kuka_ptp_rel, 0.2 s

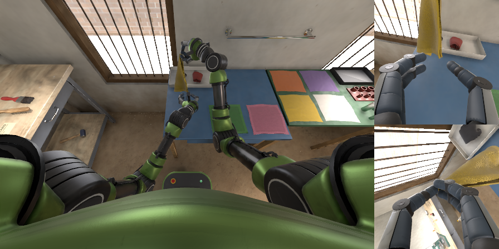R joints -11 29 103 44 -45 149, 735 23 1153, 62 54 -57, -43 -37 -82, 0, tips 0 -6 142, 12 3 144, -12 8 145. L joints -31 -2 114 5 -39 99, 603 -2 964, 92 13 -38, 14 -99 0, 37, tips 0 28 146, 12 -27 147, -12 -27 147. Torso joints 589. Base. Head 0 63. Camera 97 0 1575, 45 0 -89, 0 -100 0

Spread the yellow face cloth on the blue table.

L: GRIP(36.6)
